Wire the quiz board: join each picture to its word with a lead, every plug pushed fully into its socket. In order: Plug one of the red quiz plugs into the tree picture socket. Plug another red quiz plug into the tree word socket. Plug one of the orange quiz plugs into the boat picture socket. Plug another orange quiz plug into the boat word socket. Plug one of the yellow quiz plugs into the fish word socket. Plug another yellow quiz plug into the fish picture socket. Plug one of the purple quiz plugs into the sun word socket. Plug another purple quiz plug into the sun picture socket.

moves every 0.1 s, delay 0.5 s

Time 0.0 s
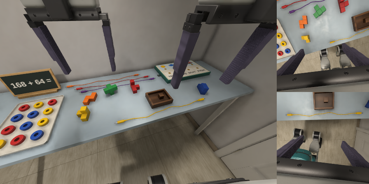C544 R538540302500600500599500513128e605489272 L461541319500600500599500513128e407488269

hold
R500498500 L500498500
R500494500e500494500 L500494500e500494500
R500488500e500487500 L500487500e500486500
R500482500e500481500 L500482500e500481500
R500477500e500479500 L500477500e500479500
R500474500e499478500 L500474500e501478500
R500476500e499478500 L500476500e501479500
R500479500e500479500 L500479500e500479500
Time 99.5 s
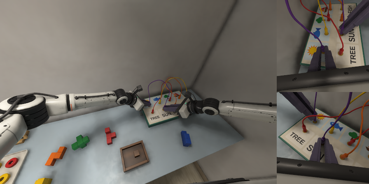C544 R543633351447570549568501573012e626548274 L518632359560569539554501416012e418559294

R502509498498500498500 L498510499498500503500
R501503500499500499512 L499503500499500502512
R501502500499500499500 L499501500499500501500
hold
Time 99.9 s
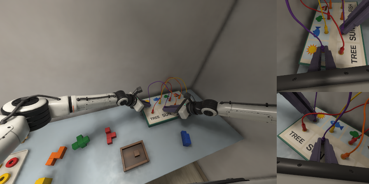C544 R543634352447569549568501573012e626549275 L518634360561569539554501416012e419561294

hold
R500501500
R500499500500500500500
R502498498 L498498499
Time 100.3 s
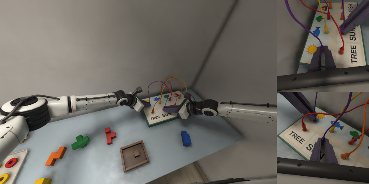C544 R543634351447569549568501573012e626549274 L518634359561569539554501416012e418561293

R511494490 L488493492
R520487481 L476487485
R526482476 L468483479e462486488
R529481473 L466481477e460483485
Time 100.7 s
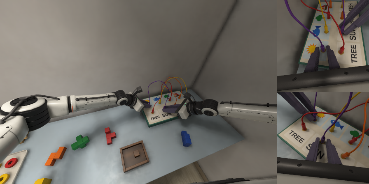C544 R543634351447570548568501573024e626549274 L517634359561570539554500416024e418561293

R529478473 L466478478
R526474475 L467476478
R523469478 L471471480
R520466481 L475466483
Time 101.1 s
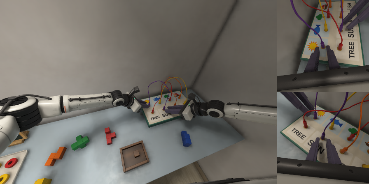C544 R548631346447570548568501573024e629546267 L512631355560570539554501416024e411558291

R517462485 L480461487
R513463488e498502467 L485461490e483475486
R507477493 L492476494
L498493498
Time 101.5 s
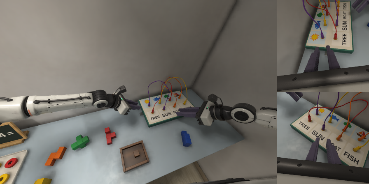C544 R561621335447570549568501573024e635542246 L497621346560569539554501416024e394551283

R500501501
hold
R500500500
hold
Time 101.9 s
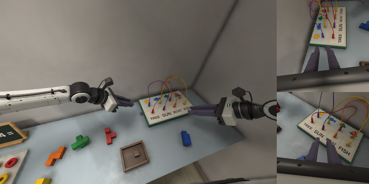C544 R569605327447570549568500573024e636541228 L487605340560569539554501416024e384541276

hold
R500501501
hold
hold
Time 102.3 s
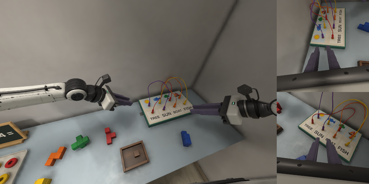C544 R569603327447570548568501573024e636541227 L487603339560570539554500416024e383540275

hold
hold
hold
hold
hold
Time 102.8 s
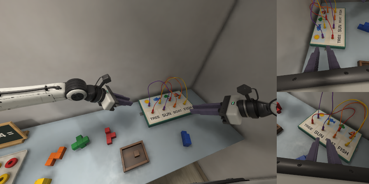C544 R569603327447570548568501573024e636541228 L487603339560570539554500416024e383540275

hold
hold
hold
hold
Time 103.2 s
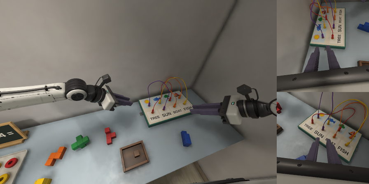C544 R569603327447570548568501573024e636541228 L487603339560570539554500416024e383540275

hold
hold
hold
hold
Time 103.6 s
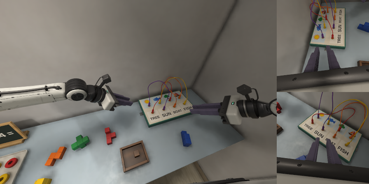C544 R569603327447570548568501573024e636541228 L487603339560570539554500416024e383540275

done
